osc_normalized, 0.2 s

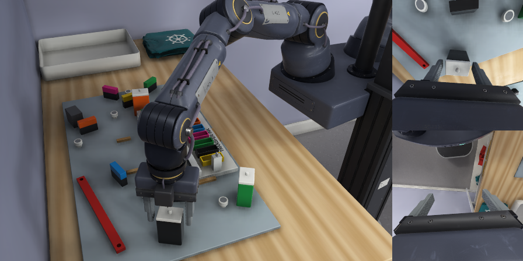R 306 26 382, 0 0 -100, 0 100 0, 110. L -210 759 79, 0 0 -100, -61 -79 0, 66. Base. Camera -651 952 644, 70 -40 -59, -50 -87 0

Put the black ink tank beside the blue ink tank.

[0.000, 0.000, 0.000, 0.000, 0.000, 0.000, -1.00, 0.001, -0.002, -0.020, 0.000, 0.000, 0.000, -0.19, 0.000, 0.000, 0.000]
